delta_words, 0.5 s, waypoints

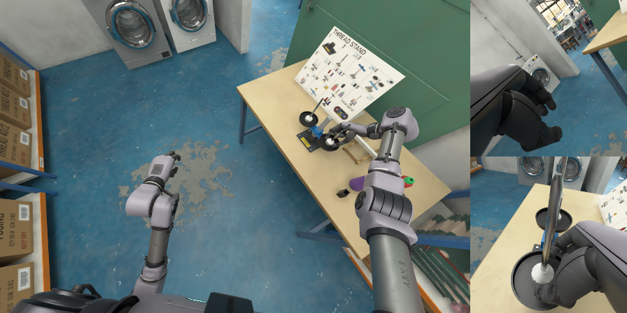R 440 628 349, -40 89 -21, -34 7 94, 16, tips 15 25 125, 22 68 126, 5 44 74, -11 40 66, -27 38 60. L -247 619 233, 1 90 43, -10 43 -90, 25, tips 15 -27 124, 22 -67 125, 5 -67 125, -11 -40 66, -27 -38 59. Base. Head 9 67. Camera 739, 0 92 40, 100 0 0

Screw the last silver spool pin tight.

R right 1 near 2 cw 24 close 16t502522494i498479492m500500495r500500495l500500496 L right 0 close 1t500500500i500500500m500500500r500499499l500500500 B500500500
